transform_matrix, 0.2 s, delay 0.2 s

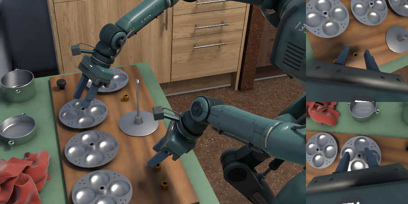R 703 -36 858, 50 30 -82, 50 -87 -1, 44. L 506 204 846, 54 -20 -81, -34 -94 1, 44. Base. Camera 581 986 1611, -7 -79 -60, -100 9 0
right matrix: 0.709 0.501 0.496 0.703 0.404 -0.865 0.297 -0.036 0.578 -0.011 -0.816 0.858; gripper: 0.044
left matrix: 0.768 -0.339 0.543 0.506 -0.273 -0.941 -0.202 0.204 0.579 0.007 -0.815 0.846; gripper: 0.044
base: 0.000 0.000 0.000

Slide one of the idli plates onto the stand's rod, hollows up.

right matrix: 0.710 0.501 0.495 0.702 0.411 -0.865 0.286 -0.038 0.572 0.001 -0.820 0.833
left matrix: 0.768 -0.339 0.544 0.506 -0.273 -0.941 -0.201 0.204 0.580 0.006 -0.815 0.847
